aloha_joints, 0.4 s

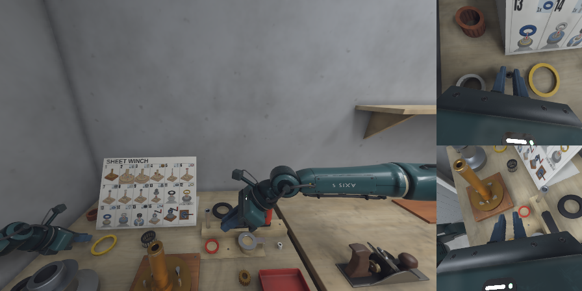R joints 115 66 -120 126 -78 39 -11, 420 -148 188, 29 59 -75, 90 -44 0, 16. L joints 82 43 -113 52 -40 33 -53, 666 338 21, 53 -38 -76, -57 -82 2, 16. Torso joints 433. Base. Head -18 19. Camera 118 -28 543, 90 -28 -33, -30 -95 0
[1.429, 0.756, -1.973, 0.904, -0.705, 0.568, -0.924, 0.14, 2.015, 1.159, -2.087, 2.203, -1.366, 0.675, -0.188, 0.15, 0.433, 0.000, 0.000, 0.000, -0.306, 0.340]

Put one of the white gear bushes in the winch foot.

[1.456, 0.771, -1.981, 0.937, -0.719, 0.580, -0.913, 0.00, 2.015, 1.160, -2.087, 2.204, -1.366, 0.675, -0.187, 0.15, 0.433, 0.000, 0.000, 0.000, -0.306, 0.340]
